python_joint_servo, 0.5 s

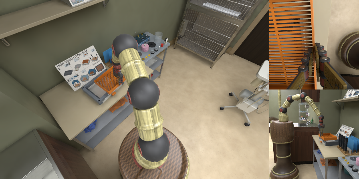R joints 31 40 30 74 1 34 -123, 598 -336 149, 3 -1 -100, -100 -2 -3, 4. Torso joints 344. Base. Camera 25 132 1075, 37 -44 -82, -76 -65 0
arm.servo_j([0.538, 0.691, 0.521, 1.292, 0.015, 0.602, -2.141])
arm.gripper.move(0.004)
torso.move(0.344)
base.move(0.000, 0.000, 0.000)

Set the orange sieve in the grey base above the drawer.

arm.servo_j([0.400, 0.792, 0.500, 1.199, 0.036, 0.606, -2.028])
arm.gripper.move(0.000)
